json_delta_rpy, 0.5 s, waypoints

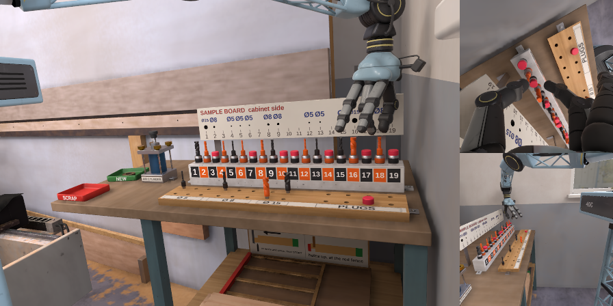R 473 -794 174, -4 5 -100, -70 71 6, 29, tips 0 -27 175, 30 117 163, 0 25 178, -30 114 166. Base. Camera -398 -556 311, 97 16 -20, 14 -98 -10

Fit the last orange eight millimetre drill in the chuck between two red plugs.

{"arm": {"position": {"x": -90.8, "y": 56.5, "z": 42.7}, "rotation": {"roll": 0.2, "pitch": 0.3, "yaw": 0.0}, "thumb": {"thumb_x": 0.0, "thumb_y": -0.4, "thumb_z": -0.2}, "index": {"index_x": 0.0, "index_y": 7.0, "index_z": -6.0}, "middle": {"middle_x": 0.0, "middle_y": 1.2, "middle_z": 0.3}, "ring": {"ring_x": 0.0, "ring_y": 10.9, "ring_z": -9.3}}}
